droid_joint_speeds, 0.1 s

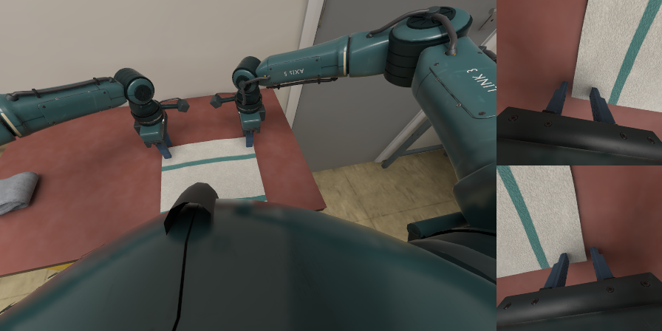R joints 90 22 -112 81 -86 68 -30, 508 -102 209, 0 1 -100, 100 -4 0, 39. L joints 82 30 -99 81 85 -76 -39, 516 145 210, 0 0 -100, -100 3 0, 40. Torso joints 363. Base. Camera 98 -15 673, 55 -12 -83, -21 -98 0

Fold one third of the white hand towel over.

[-0.02, 0.00, 0.03, 0.00, 0.12, 0.11, -0.05, 0.97, -0.02, -0.01, 0.03, -0.04, 0.16, -0.14, -0.06, 0.96, -0.001, 0.000, 0.000, 0.00]
